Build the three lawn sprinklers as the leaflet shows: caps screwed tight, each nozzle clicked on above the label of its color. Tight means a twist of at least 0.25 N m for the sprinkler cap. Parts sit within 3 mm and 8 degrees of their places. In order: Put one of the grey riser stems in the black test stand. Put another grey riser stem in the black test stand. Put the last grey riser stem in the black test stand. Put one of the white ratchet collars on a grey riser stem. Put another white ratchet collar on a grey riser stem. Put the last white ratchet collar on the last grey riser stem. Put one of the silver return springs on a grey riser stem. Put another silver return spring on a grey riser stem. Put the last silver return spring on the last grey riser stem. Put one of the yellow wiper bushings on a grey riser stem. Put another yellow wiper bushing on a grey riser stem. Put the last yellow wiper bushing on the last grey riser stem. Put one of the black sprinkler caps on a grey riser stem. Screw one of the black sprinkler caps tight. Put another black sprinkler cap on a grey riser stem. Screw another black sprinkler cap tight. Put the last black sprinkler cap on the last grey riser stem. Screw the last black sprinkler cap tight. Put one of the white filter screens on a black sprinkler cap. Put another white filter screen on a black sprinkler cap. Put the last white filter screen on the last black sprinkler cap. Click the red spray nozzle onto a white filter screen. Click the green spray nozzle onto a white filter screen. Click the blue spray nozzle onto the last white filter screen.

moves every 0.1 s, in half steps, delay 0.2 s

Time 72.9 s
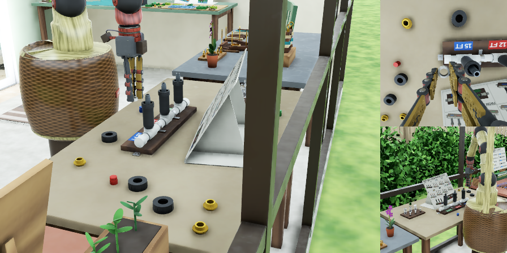C523 R457609582499600499535501593024e415474655

R521502542503502499500
R512508527
R505506513
R499502506
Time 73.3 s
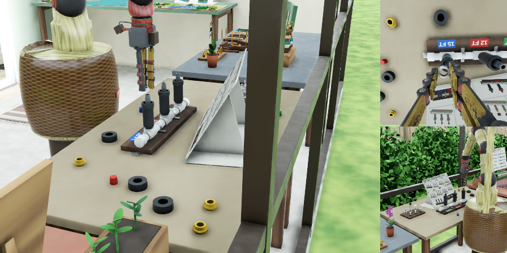C523 R463608594499600500536500593024e417472660

hold
hold
R499510502
R501518503500498500500
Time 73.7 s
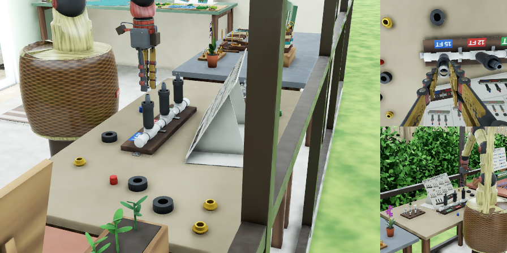C523 R463608594499600500536500593024e417472660

R501520503
R499514502
R499512502
R499510502
